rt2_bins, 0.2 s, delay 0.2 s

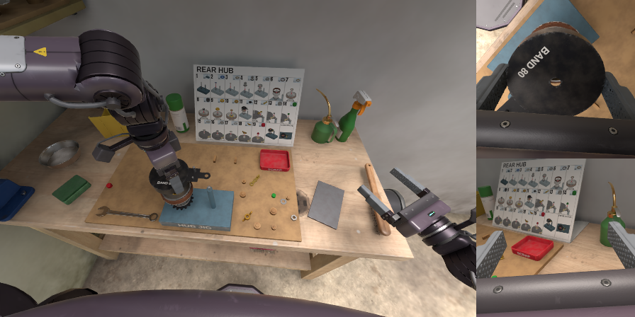R 414 -334 214, 86 51 0, 51 -86 0, 110. L 391 198 225, 0 0 -100, 77 64 0, 97. Base. Camera 130 4 623, 63 5 -78, 8 -100 0

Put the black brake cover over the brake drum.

0 128 128 128 128 128 128 0 128 128 121 128 128 128 48 128 128 128
